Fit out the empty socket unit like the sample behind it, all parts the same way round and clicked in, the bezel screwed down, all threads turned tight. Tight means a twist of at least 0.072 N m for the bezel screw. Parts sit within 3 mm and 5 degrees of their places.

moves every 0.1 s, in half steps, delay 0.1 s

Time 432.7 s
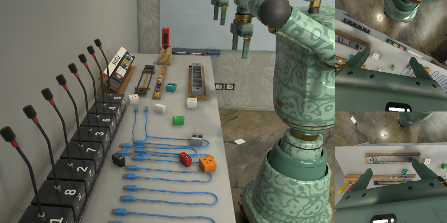C528 R565587653500600500513500401110e634527675 L574602566500600499513499401110e579546493

hold
R503492500 L502492499
R503478500e504486505 L503478500e513470503
R504462499e504466502 L503462500e521448503
R506450500e506450495 L506450500e523440502
R503450500e503450495 L504450499e520446502
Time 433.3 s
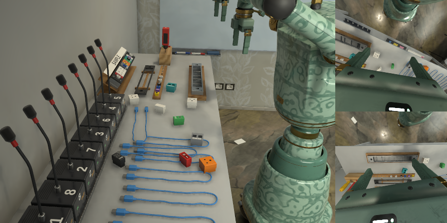C528 R566581653500600500513500401110e635524675 L574595566500600499513499401110e581539493

R499454498e500450494 L499454498e517450501
R497460500e499450496 L497460500e515454503
R497468500e497456500 L498470501e513458503
Re496472501 L500484500e507474502
hold
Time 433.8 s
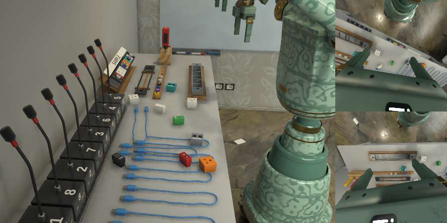C528 R565570653500600500513500401110e635510674 L574585566500600500513500401110e586526494

L499500498
hold
R500496500
hold
R501498502
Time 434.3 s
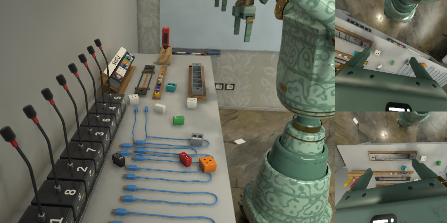C528 R565570653500600500513500401110e634509674 L574585566500600499513499401110e586525494

R503502510498504501500
R508510522494510502500e513524525
R511518532490516501500e516542541
R512530542487520500500e520558549
R510544544484522500500e518574553
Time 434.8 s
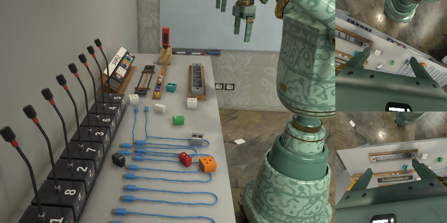C528 R567573659498600494504494400110e637514679 L574585566500600500513500401110e586525494

R510558536483522499500e509590555
R504570523483520496500e499606555
R494580505484516493500e480616548
R482586484485510492500e460616536 L500500500
R468586462489504491500e442616525
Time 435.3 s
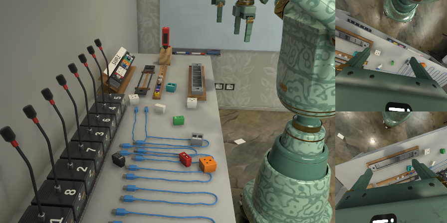C528 R567592665500598478486478403110e638540693 L574585566500600500513500401110e586525494

R458578441494498492500e420606510
R453566425499492493500
R448550416507488496500e398570481
R445534413513486500500e394550466
R448516416517484504500e397526458
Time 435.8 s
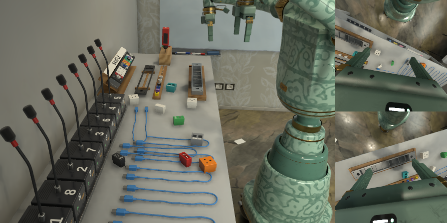C528 R552611644508597479491480402110e610568692 L573585566500600499513499401110e586525494

R454506424519484507500e413512458
R458498434519486510500e422496456
R465492446519488510500e435488460
R474490459516492510500e452490467
R483492473509494508500e471492478
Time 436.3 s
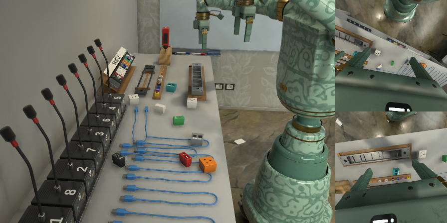C528 R542611629503600496503496400110e592569682 L573585566500600499513499401110e586525494

R493494485504496505500
hold
hold
hold
hold
L503500500502498499500
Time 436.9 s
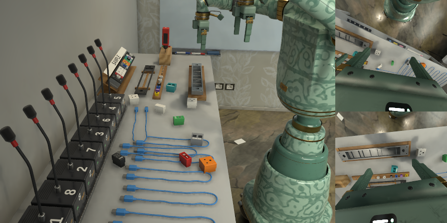C528 R540610626500600499505499400110e588567679 L573585566500600499513499401110e586525494

L505500503505496496500
L511502507508492491500e498506494
L515504508510486487500e497508490
L520502512514482483500e496510485
L524500516518476477500e493516480
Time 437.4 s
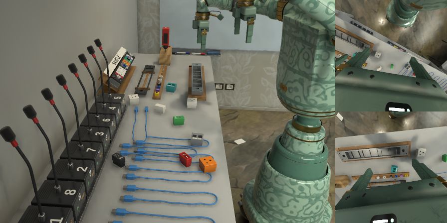C528 R540610626500600499505499400110e588568679 L575585567506600505520503402110e585526493

L527500519519472473500e492520478
L529496525520466468500e492522475
L532490528522460461500e493524472
L530482530524456454500e493528467
L527474532524450448500e493532464
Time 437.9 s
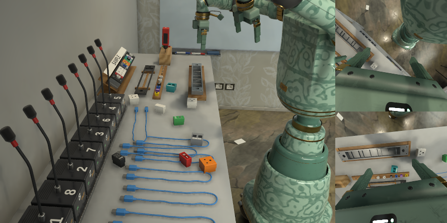C528 R540610626500600499505499400110e588567679 L583585573528592528550511414110e583531487

L518464534524444441500e494538461
L508454535523440434500e495540460
L496446532521438425500e497544459
L479440528520434415500e498546457
L460436521520432408500e503548453
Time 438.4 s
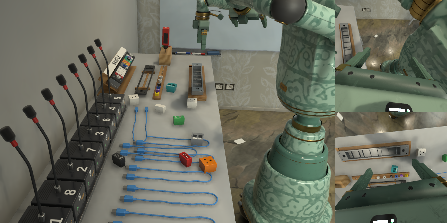C528 R540610626500600499505499400110e588567679 L586574582547559566586484453110e582541477

L437436509517432402500e507548450
L414442497518432397500e510546453
L391452482519432395500
L374466462521432394500
L361484439522432395500e526542444
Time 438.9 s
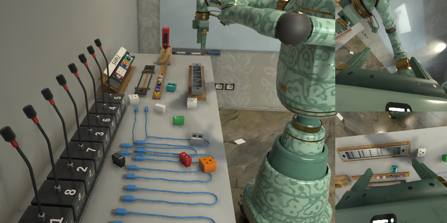C528 R540610626500600499505499400110e588568679 L563558583517505598545411496110e585556461

L353504417522432398500
L354530398520430400500
L365554379518432404500
L384576362517434405500
L409596354515434406500e544526450
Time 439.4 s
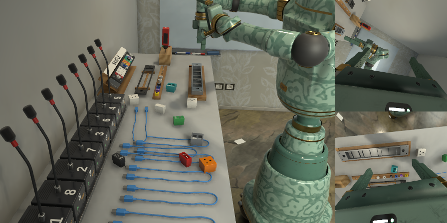C528 R540610626500600499505499400110e588568679 L528563560459498591465408482110e592562450

L441614351511436407500e547530453
L475624354505442410500e546524459
L507622361501448413500e546516461
L534612378494456421500e541512468
L550592395486468431500e536508475
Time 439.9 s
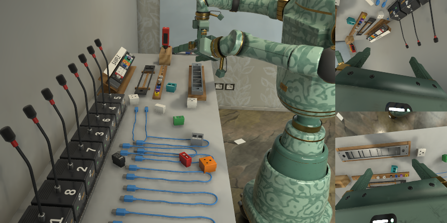C528 R541610626500600499505499400110e588568679 L515593521431543558428462442110e605568437

L562570409481478440500e529500481
L569554421478486448500e523496484
L569538429476492455500e517496489
L568526435475496461500e518498490
L566516439475502467500e515498493
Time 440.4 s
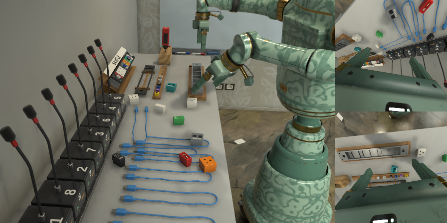C528 R541610626500600499505499400110e588568679 L532612497455582535429491431110e613569432

L563508442474504469500e512498493
R500500500 L559504446477506472500e510498494
L554498449479508475500e509498495
L551494452479510478500e509496495
L545492454482510481500e507496496
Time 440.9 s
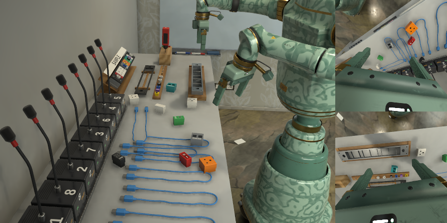C528 R540610626500600499505499400110e588568679 L548614481481597517425497434110e618569429

L538492461483510483500e507498496
L533492465486508486500e506498498
L527490470488508489500e507498496
L522490474489508491500e502498499
L516492479491506492500e502500499
